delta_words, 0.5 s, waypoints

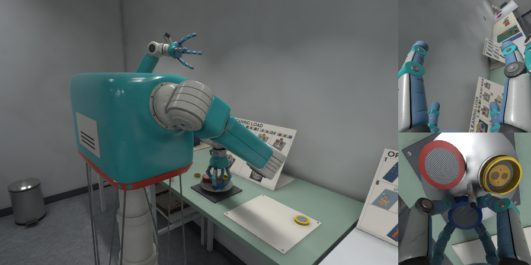R 86 475 949, -1 100 1, 89 2 -46, 44, tips 0 -27 123, 29 0 122, 0 30 122, -29 0 122. L -29 -82 1180, 89 7 -46, -45 -5 -89, 126, tips 0 73 123, 73 0 123, 0 -73 123, -73 0 123. Base. Camera 532, 0 26 97, 100 0 0

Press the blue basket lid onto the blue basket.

R down 13 close 15t500517493i476500490m500476491r523500491 L right 0 B500500500
